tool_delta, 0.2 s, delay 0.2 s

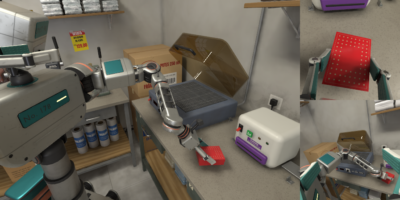R -272 79 442, 60 7 80, 80 1 -60, 144. L 248 658 656, 68 73 -2, -2 0 -100, 89. Camera 1613, -3 46 89, 100 7 0

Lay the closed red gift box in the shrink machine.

R500500500 L579487412508499492490
